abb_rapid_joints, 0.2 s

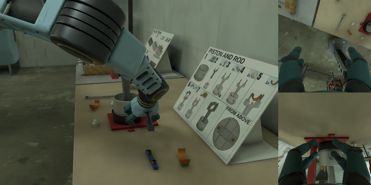R joints 73 72 -107 104 -59 30 22, 449 -215 61, 23 63 -74, -94 34 0, 37, tips 19 -26 131, 19 27 131, -19 26 131, -19 -26 131. L joints 146 72 -114 108 -65 113 -53, 377 345 422, 0 0 -100, 0 -100 0, 112, tips 19 66 131, 19 -66 131, -19 -66 131, -19 66 131. Torso joints 740. Base. Camera 31 -853 416, 51 79 -33, 84 -54 0
T_ROB_R: MoveAbsJ [72.6,71.6,-107.0,103.8,-58.9,30.2,22.3], vmax, fine, tool0;
T_ROB_R: g_MoveTo 36.7;
T_ROB_R: Set_thumb [18.6,-26.2,131.2];
T_ROB_R: Set_index [18.6,26.7,131.2];
T_ROB_R: Set_middle [-18.6,25.9,131.4];
T_ROB_R: Set_ring [-18.6,-25.8,131.3];
T_ROB_L: MoveAbsJ [146.1,72.3,-114.1,107.5,-64.9,113.3,-53.0], vmax, fine, tool0;
T_ROB_L: g_MoveTo 111.7;
T_ROB_L: Set_thumb [18.6,66.1,131.0];
T_ROB_L: Set_index [18.6,-66.1,131.0];
T_ROB_L: Set_middle [-18.6,-66.1,131.0];
T_ROB_L: Set_ring [-18.6,66.1,131.0];
Set_torso [740.3];
Set_base [0.0,0.0,0.0];

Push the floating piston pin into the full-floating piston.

T_ROB_R: MoveAbsJ [72.9,70.1,-107.2,103.5,-59.9,29.5,24.0], vmax, fine, tool0;
T_ROB_R: g_MoveTo 36.3;
T_ROB_R: Set_thumb [18.6,-26.9,131.2];
T_ROB_R: Set_index [18.6,26.4,131.2];
T_ROB_R: Set_middle [-18.6,26.3,131.5];
T_ROB_R: Set_ring [-18.6,-25.9,131.3];
Set_base [0.0,-0.1,0.0];
